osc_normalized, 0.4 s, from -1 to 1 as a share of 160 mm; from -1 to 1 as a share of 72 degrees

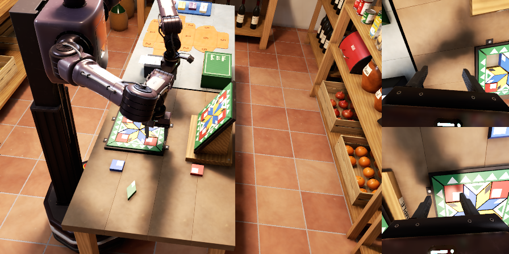R 351 -137 56, 0 0 -100, -100 9 0, 65. L 392 157 122, 0 0 -100, -34 -94 0, 80. Base. Camera 421 -1185 1073, 5 74 -67, 100 0 7

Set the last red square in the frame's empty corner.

[0.317, -0.523, -0.003, 0.003, 0.001, -0.014, -0.17, -0.001, -0.008, 0.002, 0.000, 0.000, 0.000, -0.46, 0.000, 0.000, 0.000]
